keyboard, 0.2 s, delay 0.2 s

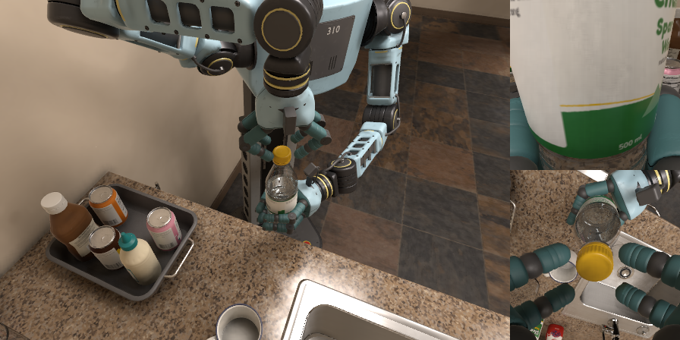R 46 350 352, 3 100 3, 100 -4 8, 32, tips 19 -24 109, 19 24 109, -19 24 109, -19 -24 109. L 20 520 336, -85 -1 -53, -53 5 85, 9, tips 19 10 131, 19 -15 130, -19 -11 128, -19 10 128. Camera 1608, 0 74 67, 100 0 0

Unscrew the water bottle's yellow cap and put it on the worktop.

R> f1 x11 thumb 0 3 0 index 0 -3 0 middle 0 -2 0 ring 0 2 0 L> x9
